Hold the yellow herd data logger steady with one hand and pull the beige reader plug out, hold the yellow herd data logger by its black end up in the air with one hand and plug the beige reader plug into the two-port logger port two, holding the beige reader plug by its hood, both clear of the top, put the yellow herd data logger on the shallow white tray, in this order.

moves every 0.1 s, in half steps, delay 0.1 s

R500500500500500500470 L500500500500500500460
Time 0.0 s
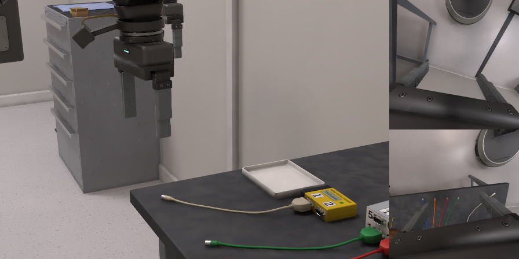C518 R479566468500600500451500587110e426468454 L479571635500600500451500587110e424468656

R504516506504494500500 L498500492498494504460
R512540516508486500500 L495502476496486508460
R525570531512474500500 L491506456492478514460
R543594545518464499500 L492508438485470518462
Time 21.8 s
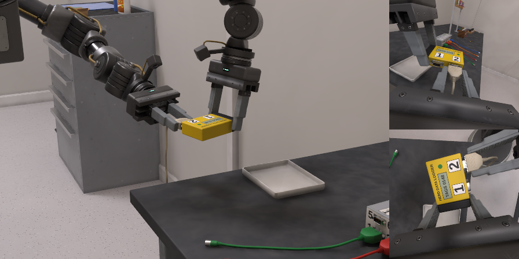C518 R512593551480597484435499576064e497497517 L491592549563526427425501434030e421562657

L498500504500500500516
R498498500 L500500502
R498498502500500500500
hold
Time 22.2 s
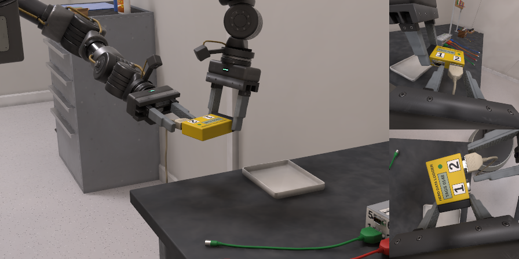C518 R512593551480597483435500576064e497497517 L491592549563526427425500434046e421562657

L498498502
L490486510
R500498502500498500500 L479470519
R512496506500490500500 L465450531
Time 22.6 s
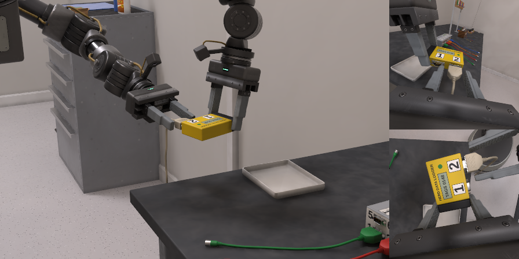C518 R512593551480597484435499576064e497497517 L490590550563526427425500434046e421562658

R524494509500478500500 L455434541
R532494511498462500500 L453432543
R536496511498448500500 L457440537
R538500513500440500500 L465456525
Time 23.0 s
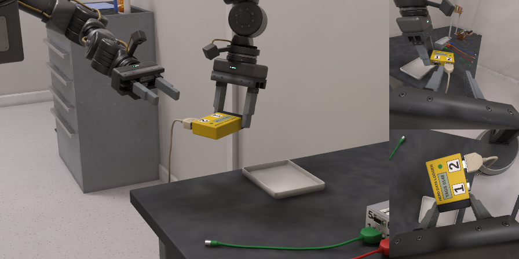C518 R517593553483597480422499562064e497496522 L481578558564526427425501434046e422558670

R540504513500438500500e503492546 L476466515
R540510511500438500500e501490542 L486482508
R540514513500438500500e503504534
R540520513500438500500e503516522
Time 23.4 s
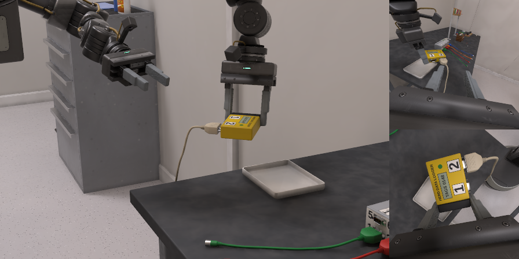C518 R524594555492597476404499529064e498494531 L477573561563526427425501434046e421555676

R538524513500440500500e504520516
R536532511500438500500e506532512
R534536513500438498500e506540502
R528544511500438498500e506546498
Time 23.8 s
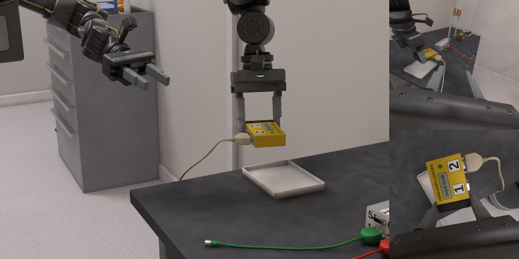C518 R532599558502597475401499486064e499499534 L477573561563526427425500434046e421554676

R524550509500440498500e504546490
R518550507500446500500e502544486
R512548506500454500500e502548484
R506542504500470498500e500544486
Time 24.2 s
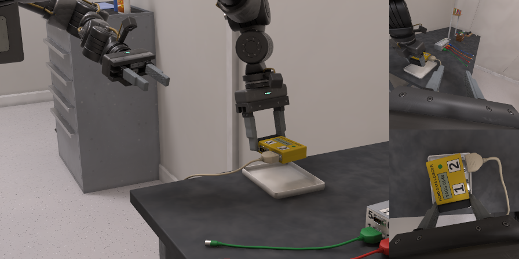C518 R537610560513597478417499444064e500508533 L477573561563526427425500434046e421555676

R504538502500486498500e500544492
R500524500
hold
hold
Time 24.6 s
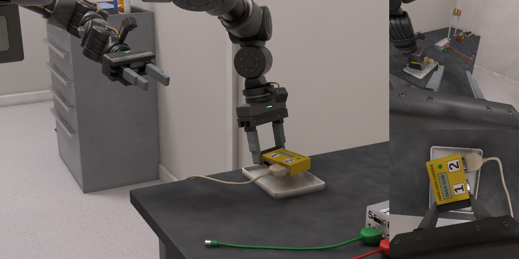C518 R538616560516597480423499436064e500516531 L477573561563526427424500434046e421554676

R498498500
R498498500498498500500
hold
hold
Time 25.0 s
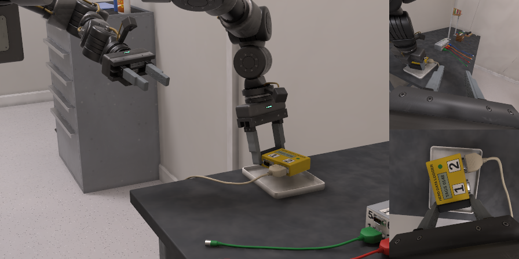C518 R538616560516597480423499436064e500516531 L477573561563526427424500434046e421554676

R500498500
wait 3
R502510500500500498500
R502524498
R502528498 L500500498
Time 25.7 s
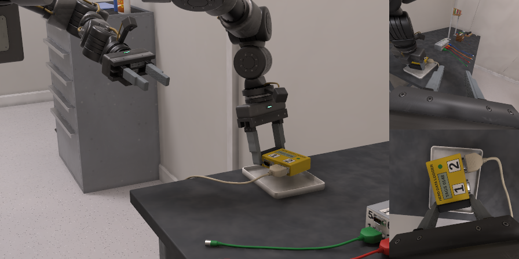C518 R538617560516597480424499436064e500516531 L477573561563526427424500434046e421554676

R500524498
R500518500
R498512500
R500504500
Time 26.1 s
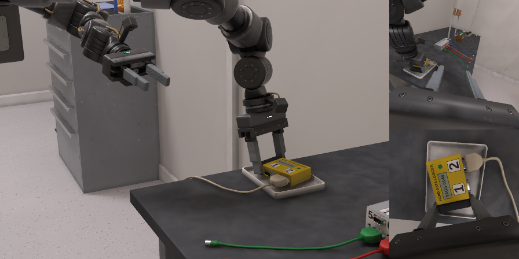C518 R538623560517597480424500436064e500520532 L477573561563526427425500434046e421554676

hold
hold
R500502500500500500510
R500502500500500500508
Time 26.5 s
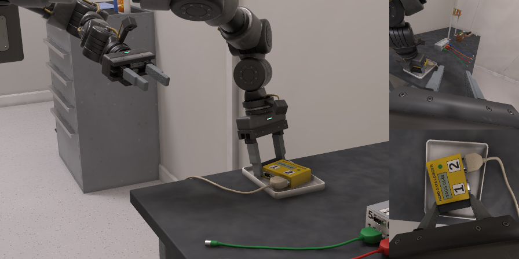C518 R538623560517596480424500436064e500521533 L477573561563526427424500434046e421555676

hold
hold
R498492502
R496480502
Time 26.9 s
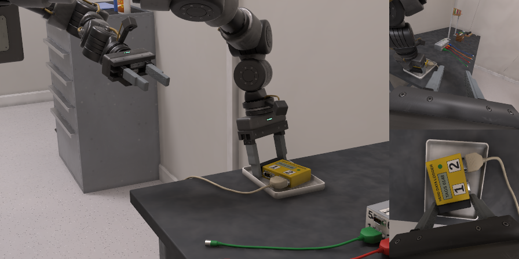C518 R538623560517596480424500436072e500521533 L477573561563526427424500434046e421555676

R496456504
R494430508
R492410510500500500517
R492406512e498434488
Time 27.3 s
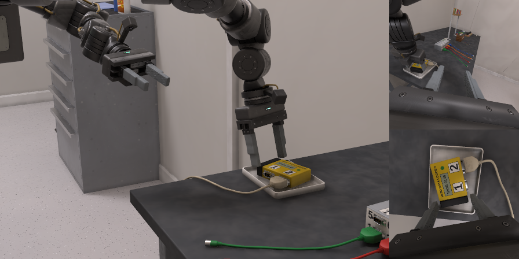C518 R537615561517596480424500436072e500516531 L477573561563526427424500434046e421555676

R492412510
R494426508
R496450504
R498478502
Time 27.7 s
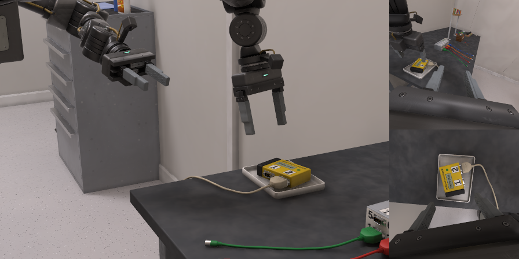C518 R536598563517596480424500435089e499504529 L477573561563526427424501434046e421554676

L500500500
R500500502
hold
hold
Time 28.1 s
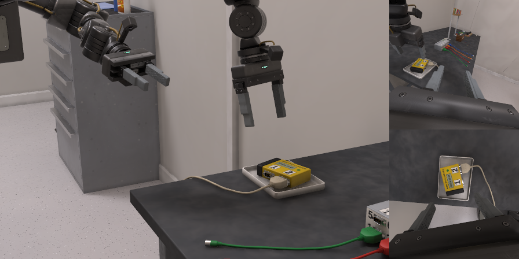C518 R536595563517596480424500436089e499503529 L477573561563526427424500434046e421554676

hold
hold
hold
hold
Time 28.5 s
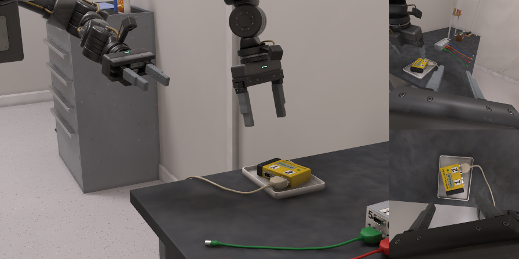C518 R536595563517596480424500436089e499503529 L477573561563526427424500434046e421554676

hold
hold
hold
hold
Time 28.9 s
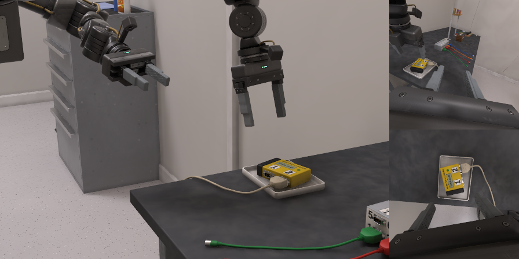C518 R536595563517596480424500436089e499503529 L477573561563526427424500434046e421554676

done
